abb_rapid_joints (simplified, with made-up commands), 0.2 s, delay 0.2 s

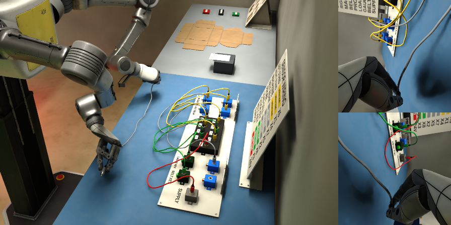R joints 90 34 -126 119 -137 97 -77, 474 -285 65, 0 -73 -68, 100 0 0, 1, tips 16 38 135, 17 62 137, 7 48 72, -11 45 64. L joints 74 52 -128 132 19 -107 102, 477 331 66, 1 74 -68, -100 1 0, 1, tips 16 -37 135, 17 -62 136, 7 -48 71, -11 -45 64. Torso joints 820. Base. Camera 908 -1108 926, -20 80 -57, 97 24 1
T_ROB_R: MoveAbsJ [89.6,33.7,-125.6,118.5,-136.9,97.5,-76.7], v10, fine, tool0;
T_ROB_R: g_MoveTo 1.2;
T_ROB_R: Set_thumb [16.3,37.6,135.1];
T_ROB_R: Set_index [17.5,62.0,136.5];
T_ROB_R: Set_middle [6.7,48.0,71.9];
T_ROB_R: Set_ring [-10.9,44.9,63.6];
T_ROB_L: MoveAbsJ [73.7,52.3,-128.4,132.2,18.6,-106.5,102.0], v10, fine, tool0;
T_ROB_L: g_MoveTo 1.4;
T_ROB_L: Set_thumb [16.3,-37.4,134.6];
T_ROB_L: Set_index [17.0,-62.1,136.4];
T_ROB_L: Set_middle [7.1,-48.0,71.1];
T_ROB_L: Set_ring [-10.8,-45.5,63.7];
Set_torso [819.6];
Set_base [0.0,0.0,0.0];

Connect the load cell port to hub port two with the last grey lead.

T_ROB_R: MoveAbsJ [91.0,34.7,-125.0,118.4,-135.9,96.4,-77.7], v30, fine, tool0;
T_ROB_R: g_MoveTo 0.0;
T_ROB_R: Set_thumb [18.4,45.8,132.9];
T_ROB_R: Set_index [18.7,53.0,133.7];
T_ROB_R: Set_middle [6.7,48.1,72.1];
T_ROB_R: Set_ring [-10.9,44.9,63.2];
T_ROB_L: MoveAbsJ [74.7,52.8,-127.2,132.6,19.5,-105.5,101.3], v40, fine, tool0;
T_ROB_L: g_MoveTo 0.0;
T_ROB_L: Set_thumb [17.3,-44.4,132.9];
T_ROB_L: Set_index [18.0,-54.7,134.3];
T_ROB_L: Set_middle [6.6,-48.0,70.8];
T_ROB_L: Set_ring [-10.8,-45.5,63.3];
